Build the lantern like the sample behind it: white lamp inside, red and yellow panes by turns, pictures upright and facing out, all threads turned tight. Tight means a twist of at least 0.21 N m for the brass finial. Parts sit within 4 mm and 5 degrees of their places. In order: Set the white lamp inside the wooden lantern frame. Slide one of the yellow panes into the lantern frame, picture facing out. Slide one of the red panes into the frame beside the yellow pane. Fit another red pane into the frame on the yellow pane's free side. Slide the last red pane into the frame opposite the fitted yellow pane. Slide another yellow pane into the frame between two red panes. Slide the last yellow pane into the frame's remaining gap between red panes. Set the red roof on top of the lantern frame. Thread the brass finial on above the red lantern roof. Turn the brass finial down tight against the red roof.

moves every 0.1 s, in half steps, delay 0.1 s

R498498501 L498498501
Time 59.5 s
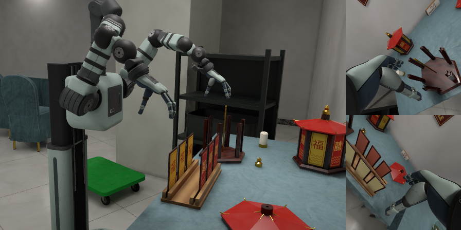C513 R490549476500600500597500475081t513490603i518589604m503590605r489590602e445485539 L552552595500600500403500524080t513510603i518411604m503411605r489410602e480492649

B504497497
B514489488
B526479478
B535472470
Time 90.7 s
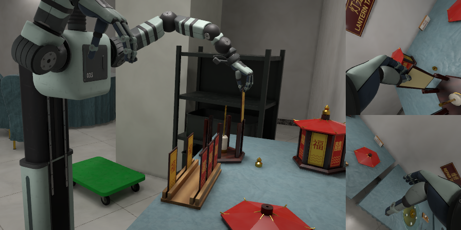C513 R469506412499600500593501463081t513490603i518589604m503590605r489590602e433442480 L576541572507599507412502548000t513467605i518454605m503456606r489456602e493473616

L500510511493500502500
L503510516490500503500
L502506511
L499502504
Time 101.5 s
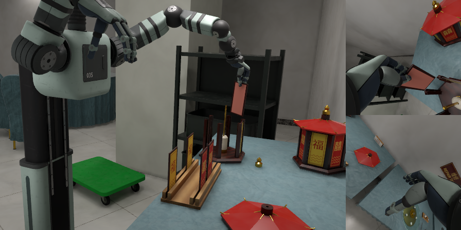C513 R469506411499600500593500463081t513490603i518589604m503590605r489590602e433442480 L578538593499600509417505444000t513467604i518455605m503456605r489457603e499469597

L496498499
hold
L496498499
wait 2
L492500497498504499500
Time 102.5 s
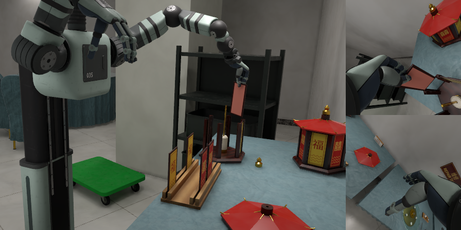C513 R469506412499600500593500463081t513490603i518589604m503590605r489590602e433442480 L577538592501600509415505447000t513467604i518455605m503456605r489457603e498469600

L496512499
L500510494
L503504491
L500504494499500497500
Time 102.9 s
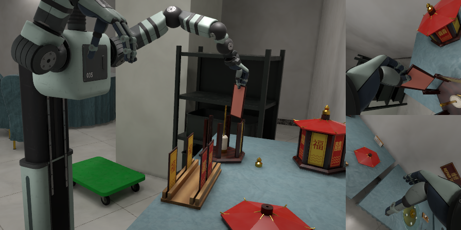C513 R469506412499600500593500463081t513490603i518589604m503590605r489590602e433442480 L577541591500600509414505448000t513467604i518455605m503456605r489457603e499470600

L493508502497500497500
L490510511493500495500t499489496i499507497m501502499r500500501
L488510515491500495500
L490506511
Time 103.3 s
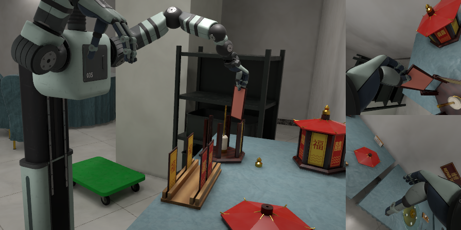C513 R469506411499600500593501463081t513490603i518589604m503590605r489590602e433442480 L577543591502600506415505448000t513467604i517455605m503456605r489457603e498470602

L492502504499500497500i500507497r500503499
hold
hold
hold
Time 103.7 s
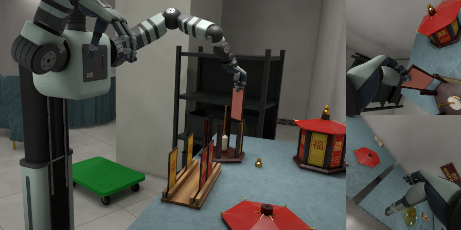C513 R469506412499600500593500463081t513490603i518589604m503590605r489590602e433442480 L576544593504600504415506448000t512467604i517455605m504455605r489457603e497471605

hold
L499520504497498501500
L500546506495498502500
L499568508493500502500
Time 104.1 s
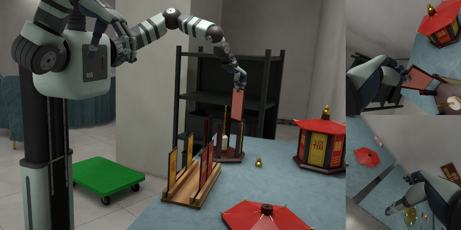C513 R469506411499600500593500463081t513490603i518589604m503590605r489590602e433442480 L576545593504600503415505448000t512467604i517455605m504455605r488458603e498471605

L500580506493500502500
L499586504
L496584500
L496574499
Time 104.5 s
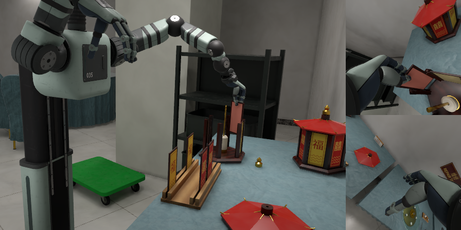C513 R469506412499600500593500463081t513490603i518589604m503590605r489590602e433442480 L576562594502600499415502447000t512467604i517455605m504455605r488458603e502479607

L497564497e517540494
L495546496
L495532496t500492497i500505498m500501500r501501499
L497514497t500497499i500502499m500501500r500501500
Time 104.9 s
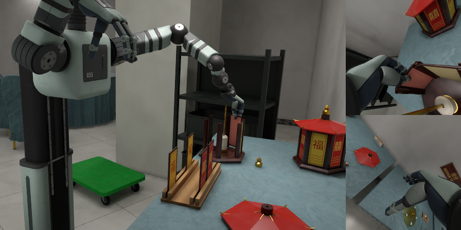C513 R469506412499600500593500463081t513490603i518589604m503590605r489590602e433442480 L576577594503600500415502447000t512467604i517454605m504455605r488457604e505487606

Lt500501500i500500499m500500499r500501500
Li500499500m500500499r500499500
L497500497t500501500m500499500
Lt500501500i500499500m500499500r500499499
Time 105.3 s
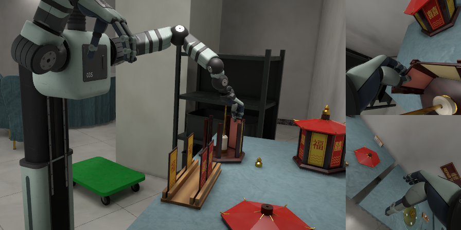C513 R469506412499600500593500463081t513490603i518589604m503590605r489590602e433442480 L576579594503600499415502447002t512468604i518453605m504454605r488456604e506488605

Lt500503500i500498500m500497500r500496500
Lt500507500i500493500m500492500r500493499
Lt500507500i500492500m500492500r501493499
Lt501505500i500495500r501491499
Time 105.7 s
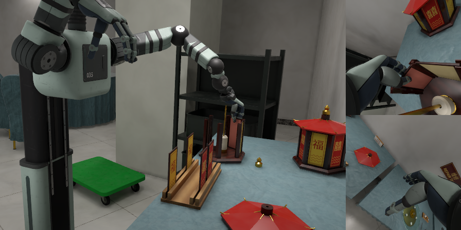C513 R469506412499600500593501463081t513490603i518589604m503590605r489590602e433442480 L576579594503600499415502447009t512471604i518450605m504450605r488452603e506488605

Lr501494500
hold
Lt500501500r500499500
hold
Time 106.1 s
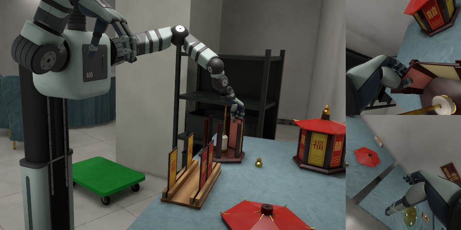C513 R469506412499600500593500463081t513490603i518589604m503590605r489590602e433442480 L576579594503600499415502447019t513476604i518445605m504445605r490444602e506488605

hold
L495470496
L492440488500502500500
L482428463500510500500
L467430434500516500500
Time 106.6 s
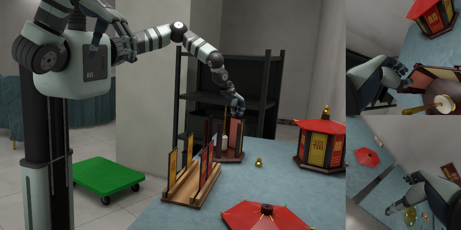C513 R469506412499600500593501463081t513490603i518589604m503590605r489590602e433442480 L575571592503600499414502449019t513477604i518445605m504445605r489444602e504485606

L457450408501522498500
L450474392503526499500
L449490385502526501500e508484456
L450496388500526500500
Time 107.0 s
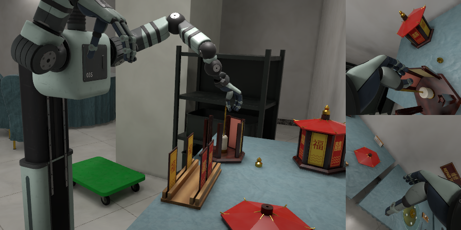C513 R469506412499600500593500463081t513490603i518589604m503590605r489590602e433442480 L566562571503600500407503465019t513477604i518445605m504445605r489444602e502476602

L448500387500528500500
L446500386500528500500
L447500389500526500500
L447498389500526500500
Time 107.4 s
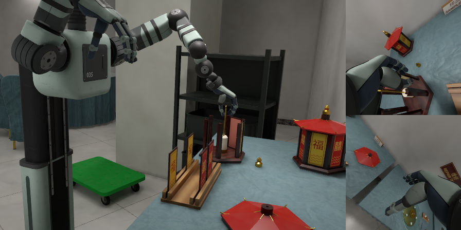C513 R469506411499600500593501463081t513490603i518589604m503590605r489590602e433442480 L556562546503600499401503484019t513477604i518445605m504445605r489444602e504473590

L446500386500528500500e501500428
L448500387500528500500e499504427
L449500390500528500500e494504425
L449498390500528500500e490506424
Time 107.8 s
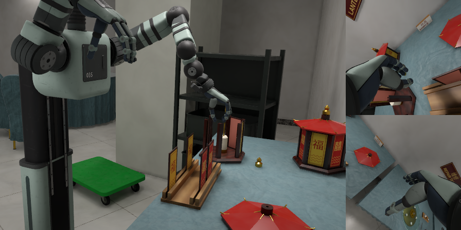C513 R469506411499600500593501463081t513490603i518589604m503590605r489590602e433442480 L545562521503600499400503505019t513477604i518445605m504445605r489444602e503472573

L449498390501526498500e486508422
L449502390501526498500e484514422
L451516397500526500500
L457532409500524500500
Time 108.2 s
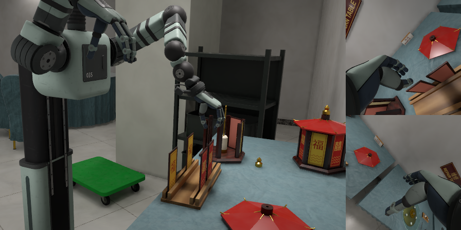C513 R469506411499600500593500463081t513490603i518589604m503590605r489590602e433442480 L534563497504600500403504525019t513477604i518445605m504445605r489444602e500474557

L471544440498514499500
L486546474498506499500
L496530494
L499510504
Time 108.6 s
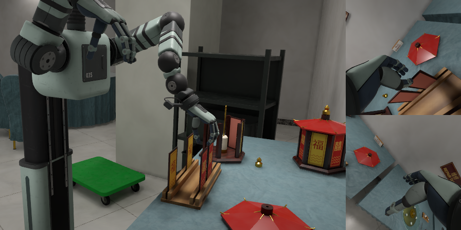C513 R469506411499600500593501463081t513490603i518589604m503590605r489590602e433442480 L529572485504600499406504534019t513477604i518445605m504445605r489444602e498481545

hold
hold
hold
hold
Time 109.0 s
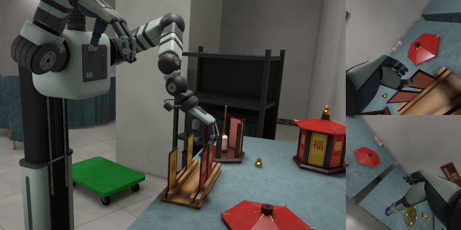C513 R469506411499600500593500463081t513490603i518589604m503590605r489590602e433442480 L529573485504600499406504534019t513477604i518445605m504445605r489444602e499481545

hold
hold
hold
L500500506
hold
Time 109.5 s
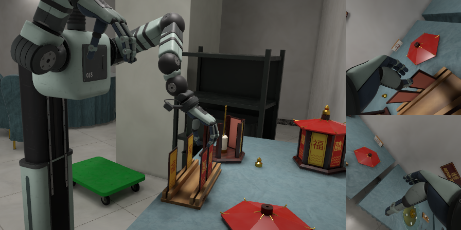C513 R469506411499600500593500463081t513490603i518589604m503590605r489590602e433442480 L529573485504600499406504534019t513477604i518445605m504445605r489444602e499481545

hold
L499498502
hold
L499504502500502500500t500498500i500502500m500502500r500503500
L499518502t500495500i500504500m500504500r500505500
L501530503500502500500i500504500r500505500
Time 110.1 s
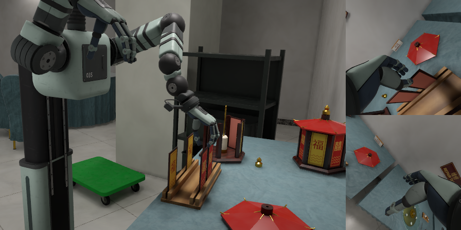C513 R469506411499600500593500463081t513490603i518589604m503590605r489590602e433442480 L529573486504600499406504535019t513476604i518445605m504445605r489445602e499482545

L501532503t500496500i500504500m500504500r500505500
L499526502t500500499i500501500m500499500
Lt500496499i500503499m500501500
L497502503t500499500i500502500m500502500
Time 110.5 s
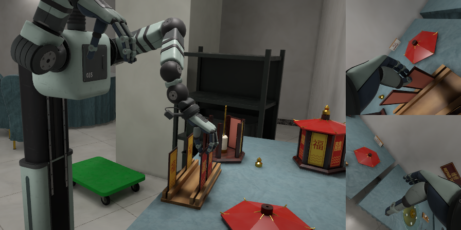C513 R469506411499600500593501463081t513490603i518589604m503590605r489590602e433442480 L530580486504600499407504535010t513472604i518449605m504449605r489451602e500486544

Lt500501500i500501500m499500500
Lt500496499i500503499m500501499r500503500
Lt500500501i500501500m500502500
Lt500498501i500503501m500504501r500506500
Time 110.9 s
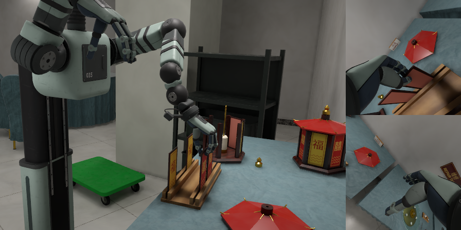C513 R469506411499600500593500463081t513490603i518589604m503590605r489590602e433442480 L530580486504600499407504535007t513470604i518452605m503450605r489452602e500486544

Lt500498501
Lt500496500i500505500m500505500
Lt500500499i500505500m500506500r500501499
Lt500495498m500501499r500503499
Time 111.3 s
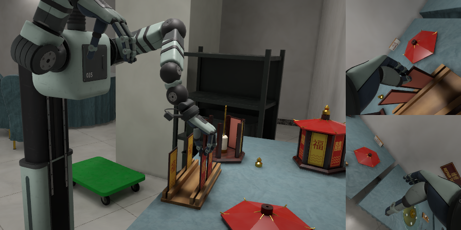C513 R469506411499600500593500463081t513490603i518589604m503590605r489590602e433442480 L530580486504600499407504535002t513469605i518454606m503454606r489456603e500486544

Lt501490497i500504498m500500499
Lt501486495i499505497m500500498
Lt501487496m500501499r501503499
Li499506498m500503499
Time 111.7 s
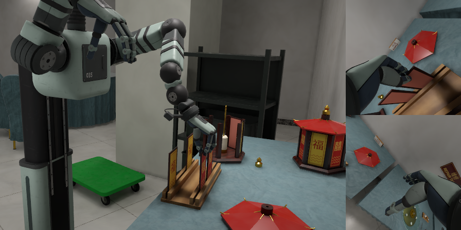C513 R469506411499600500593500463081t513490603i518589604m503590605r489590602e433442480 L530580486504600499407504535000t513468604i518456605m503455605r489457603e500486544

Lr501504498
Li500507497
hold
hold
L499474502
